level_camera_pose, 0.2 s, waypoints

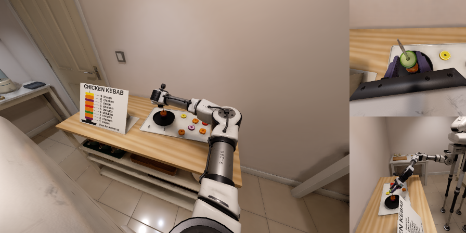R -87 445 718, 2 63 78, 100 0 -2, 44. Base. Camera 608, 0 63 78, 100 0 0
R478611430502563578600500498044 B500500500

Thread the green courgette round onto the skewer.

R478622429502563578600500498040
